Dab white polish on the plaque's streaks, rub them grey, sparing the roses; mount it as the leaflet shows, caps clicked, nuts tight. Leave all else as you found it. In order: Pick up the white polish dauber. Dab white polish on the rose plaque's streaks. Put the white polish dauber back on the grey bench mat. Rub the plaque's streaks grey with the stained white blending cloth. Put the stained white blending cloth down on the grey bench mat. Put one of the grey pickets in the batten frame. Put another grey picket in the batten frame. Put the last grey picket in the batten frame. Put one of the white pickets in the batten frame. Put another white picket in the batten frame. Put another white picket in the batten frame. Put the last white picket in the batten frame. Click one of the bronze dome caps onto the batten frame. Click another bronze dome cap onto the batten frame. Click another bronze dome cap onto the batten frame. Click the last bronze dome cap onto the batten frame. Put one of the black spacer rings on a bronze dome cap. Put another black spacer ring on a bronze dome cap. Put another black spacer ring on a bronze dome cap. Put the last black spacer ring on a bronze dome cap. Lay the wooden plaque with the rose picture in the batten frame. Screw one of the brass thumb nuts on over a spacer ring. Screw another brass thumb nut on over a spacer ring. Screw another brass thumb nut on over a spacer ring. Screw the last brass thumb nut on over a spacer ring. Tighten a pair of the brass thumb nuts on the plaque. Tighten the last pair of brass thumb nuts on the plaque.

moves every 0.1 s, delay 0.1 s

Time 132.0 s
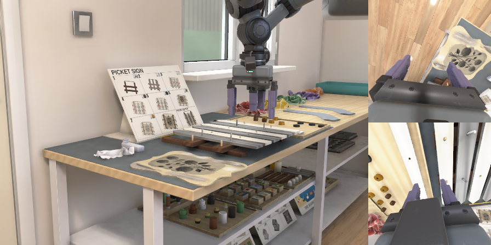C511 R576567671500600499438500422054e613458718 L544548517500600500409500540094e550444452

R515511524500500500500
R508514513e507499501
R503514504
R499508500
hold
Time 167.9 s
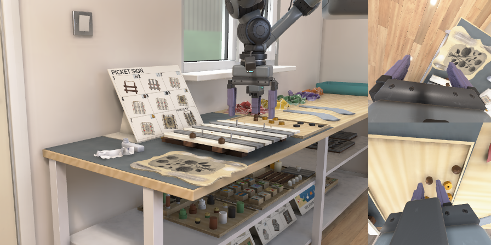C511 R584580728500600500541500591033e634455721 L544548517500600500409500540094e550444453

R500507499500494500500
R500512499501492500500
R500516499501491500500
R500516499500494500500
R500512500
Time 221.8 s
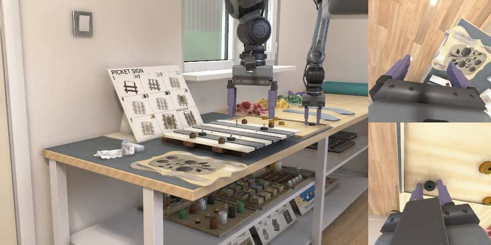C511 R641588700500600500404500527039e656446719 L544548517500600500409500540094e550444453

R500500500500500500475
hold
hold
hold
hold
hold
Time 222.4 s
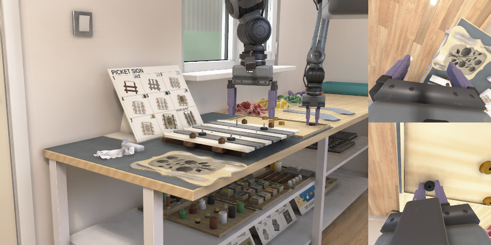C511 R641588700500600500404500527027e656446719 L544548517500600500409500540094e550444453

hold
hold
R500493500
R499485499
R495475498
R488468494500499500500
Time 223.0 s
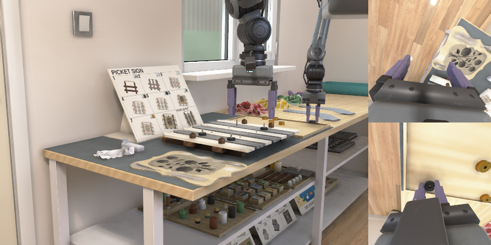C511 R641584700500600500404500527026e658444719 L544548517500600500409500540094e550444453

R475467486500496500500
R461471479500493500500
R452477475500492500500
R449482473499491499500
R447486471499490499500
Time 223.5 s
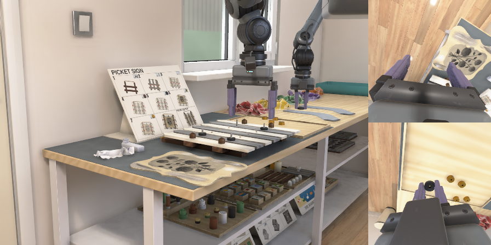C511 R622568690500600500401500517026e662438717 L544548517500600500409500540094e550444453

R446490471500490500500
R446493471500490500500
R446494471500490500500
R446496472500490500500
R446498472500490500500
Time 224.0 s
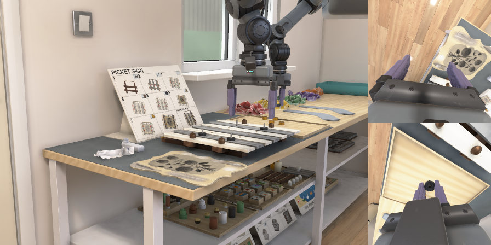C511 R593563674500600499400500498026e640453721 L544548517500600500409500540094e550444453

R446500471500491500500
R446502471501491500500
R449504473501491500500e443517480
R453506475500492500500e450512479
R462507479500495500500
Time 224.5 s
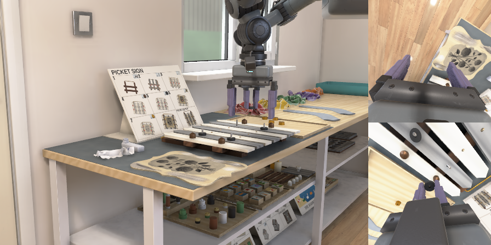C511 R564564658500600500402500480026e607467714 L544548517500600500409500540094e550444453

R471508484500497500500
R480510489
R488511494500499501500
R495510497
R499509500
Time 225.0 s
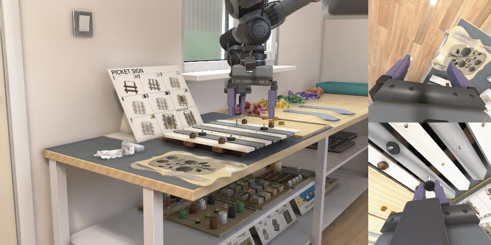C511 R552569652500600500403500476026e593472705 L544548517500600500409500540094e550444453

R500506500
R500504500
R500503500
hold
hold
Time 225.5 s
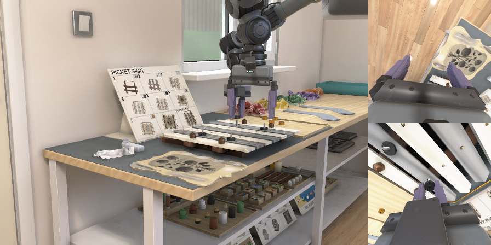C511 R551572652500600500403500476026e593473704 L544548517500600500409500540094e550444453

hold
R501500500
R502501500
R501502500
R500504500
R500505500
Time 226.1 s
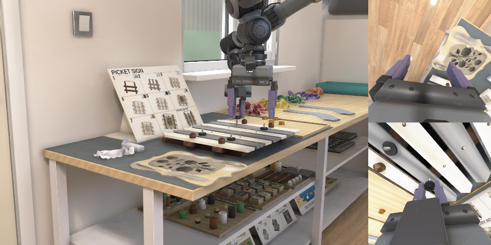C511 R552573652500600500403500476026e593474704 L544548517500600500409500540094e550444453

R500505500
R500505500
R500506500
R500506500
R500505500
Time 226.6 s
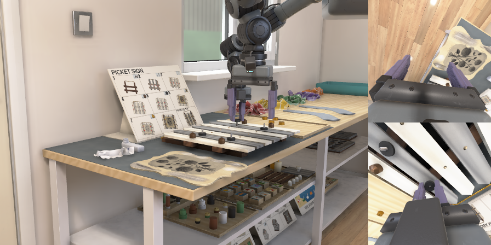C511 R552576652500600500403500476026e593475704 L544548517500600500409500540094e550444453

R500505500
R500506500
R500506500
R500505500
R500505500
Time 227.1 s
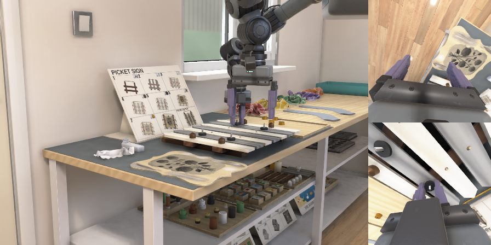C511 R552579652500600500403500476026e593476703 L544548517500600500409500540094e550444453

R500505500
R500505500
R500500500
hold
hold
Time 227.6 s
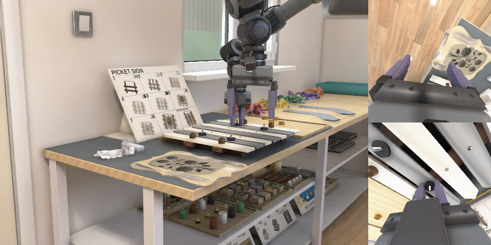C511 R552579652500600500403500476026e593477703 L544548517500600500409500540094e550444453

hold
hold
hold
R500500500500500500510
R500500500500500500509
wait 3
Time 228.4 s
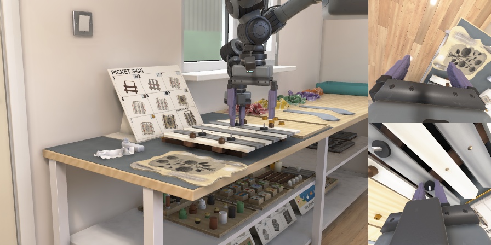C511 R552580652500600500403500476033e593477703 L544548517500600500409500540094e550444453

hold
hold
hold
R500493500 L493501503500500500466
R500485500 L485503506500501500500
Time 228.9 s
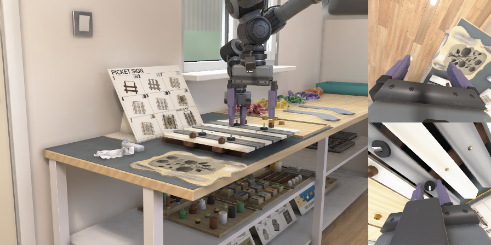C511 R552580652500600500403500476035e593477703 L544548517500600500409500540094e550444453

R499477501 L474507511500503500500
R499473499500501500525 L465512515500505500500
R497476490500502500500 L456518519500508500500
R494483479500505499500e481492491 L450523521500510500500e470506535
R491490463500512499500e466491480 L448526521500510500500e471507538
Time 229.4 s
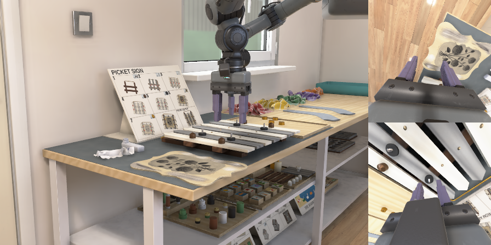C511 R551568650499600500403500477035e592472704 L528553524500600500412501548060e540445463

R487494453500519500500e458492470 L448525521500509501500e476510539
R486498446500523500500e455494461 L454520518500508501500e481510535
R486500443500526500500e455494454 L461514516501506501500e486508529
R485502441500527500500e460496450 L471508511501504501500
R485502440499527500500e466498447 L481504507
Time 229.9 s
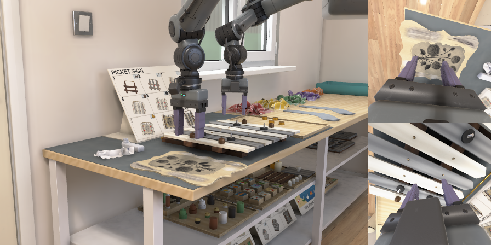C511 R545565624500600500401500513060e570469687 L502565535500600500421500561060e528450483

R485502441499526500500e472500446 L491502504
R486502445500525500500e477500446
R488501452500520500500e485502454
R490501460500514500500e491504461
R493501472500508500500
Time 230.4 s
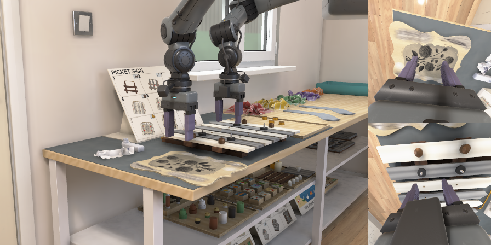C511 R537566593500600500417500556060e556468658 L497566537500600500422500562060e526451487

R495500482
R498499492499501500500
R499500498
R500500500500500500500
hold
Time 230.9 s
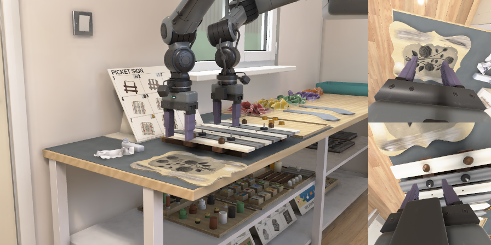C511 R535566585500600500422501563060e555470649 L497566537500600500422499562060e526451486

B500501500
B504509500
B512522501
L497498497499500500500 B518533502
B519537502
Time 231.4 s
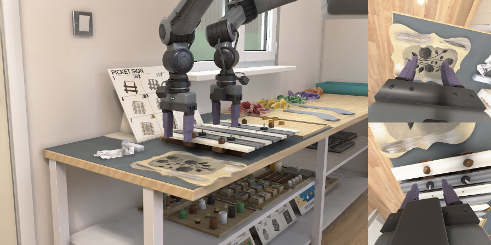C511 R532566582500600500422500562060e552470645 L494567534500600501422499562060e523451483

B516532501
B510519500
hold
hold
hold
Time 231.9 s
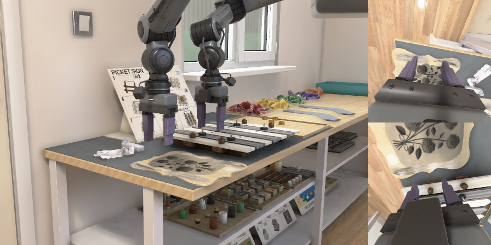C511 R521566568500600500422500562060e541470633 L483566521500600500421500562060e513451471

hold
hold
hold
hold
R500508500 L500508500
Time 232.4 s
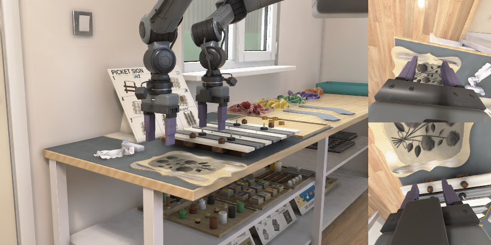C511 R522566569500600500422500562060e542470634 L484566522500600500421500562060e514451472

R499517500 L499517500
R500528500 L500529499
R500536500 L499536499
R500538500 L500537499
R500533501 L500532500
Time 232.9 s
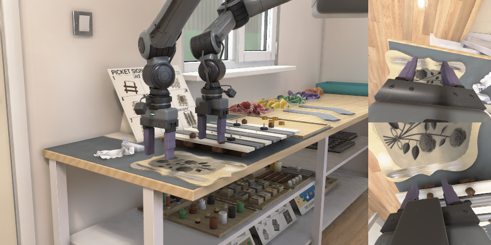C511 R521578569501600500422501562060e544476631 L483578521500600500421500562060e514458476

R499525500 L499525500
R499517501 L499517500
R499508500 L500509500
hold
hold
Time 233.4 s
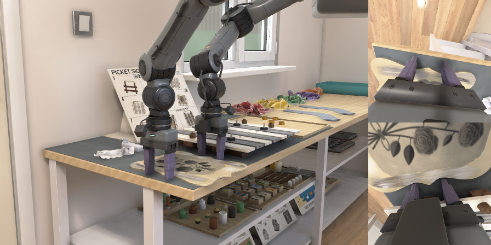C511 R521590570500600500422500562060e547482627 L483590521500600500421500562060e514466480

hold
hold
R500500500
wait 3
R499500499 L502499502
R498500497 L504499504
R497500495 L504500505
R496500494 L504500505
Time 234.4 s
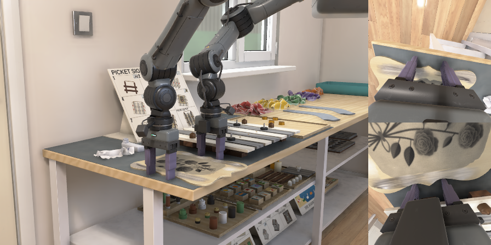C511 R521590569500600500422500562060e547482626 L484590522500600500421500562060e514466480

R494500492 L505501506
R493500491 L506501508
R493500490 L507501509
R493500490
L508501509
